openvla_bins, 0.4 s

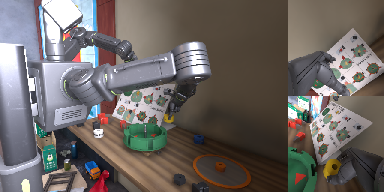R 127 101 864, -27 94 22, 5 -22 98, 28, tips 13 11 104, 13 67 105, 6 38 53, -8 34 48, -18 34 43. L -32 -85 985, -2 98 21, -69 14 -71, 81, tips 13 10 103, 18 -89 104, 3 -90 105, -11 -90 102, -24 -88 86. Base. Camera 407, 2 -98 -21

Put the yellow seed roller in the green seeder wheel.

75 123 94 130 45 110 42 128 128 128 128 128 128 128 128 128 128 129 127 128 129 127 128 128 128 128 128 128 255 128 128 128 128 128 128 128 128 128 128 128 128 128 128 128 128 128 128
